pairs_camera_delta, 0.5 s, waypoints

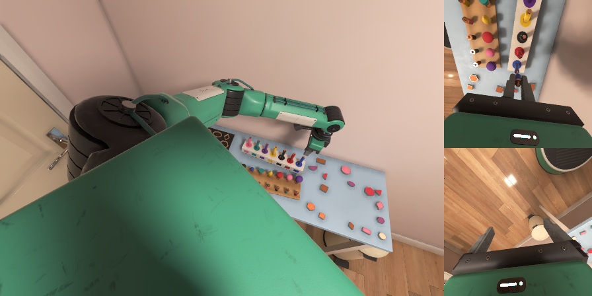R 624 575 351, 0 54 84, -62 -66 43, 110. L 371 14 836, -1 54 84, 42 -76 49, 14. Base. Head 52 57. Camera 863, 0 -54 -84

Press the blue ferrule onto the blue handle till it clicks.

R: position x=-1 y=+0 z=+0 rotation rx=+0.0 ry=+0.0 rz=-0.1 | L: position x=+0 y=+15 z=+17 grip=-14 | base forward=+0 left=-1 turn_left=+0.0
